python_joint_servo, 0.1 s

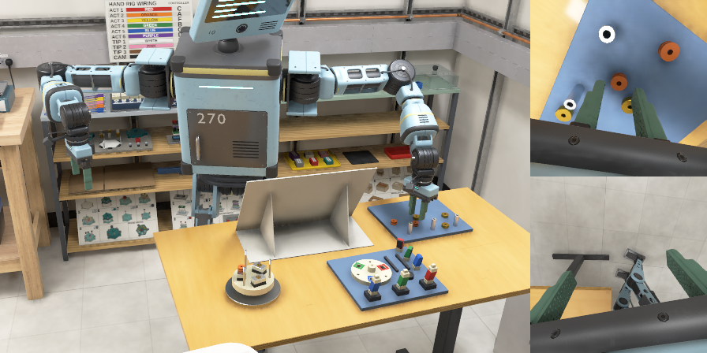R joints 99 93 -90 129 -93 87 91, 304 -431 225, 0 -1 -100, -81 -58 1, 110. L joints 89 111 -117 100 -93 50 -62, 154 650 60, 0 1 -100, -77 -63 -1, 34. Torso joints 493. Base. Camera 1931 186 1074, -89 -3 -45, -4 100 2
right.servo_j([1.731, 1.617, -1.575, 2.250, -1.629, 1.514, 1.583])
right.gripper.move(0.110)
left.servo_j([1.560, 1.941, -2.033, 1.750, -1.615, 0.870, -1.080])
left.gripper.move(0.034)
torso.move(0.493)
base.move(0.000, 0.000, 0.000)

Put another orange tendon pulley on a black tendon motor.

left.servo_j([1.548, 1.886, -2.101, 1.708, -1.607, 0.787, -1.068])
